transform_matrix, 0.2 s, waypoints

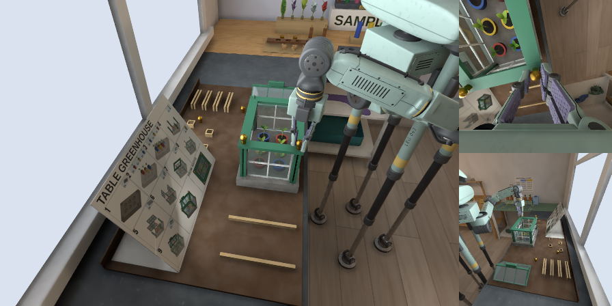R 570 142 217, 0 0 -100, -70 71 0, 19. Base. Camera 939 649 750, -22 -69 -69, -94 33 -2
matrix: -0.714 -0.701 0.004 0.570 -0.701 0.714 0.000 0.142 -0.003 -0.003 -1.000 0.217; gripper: 0.019
base: 0.000 0.000 0.000

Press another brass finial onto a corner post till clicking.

matrix: -0.713 -0.701 0.004 0.570 -0.701 0.713 0.000 0.142 -0.003 -0.003 -1.000 0.210; gripper: 0.000
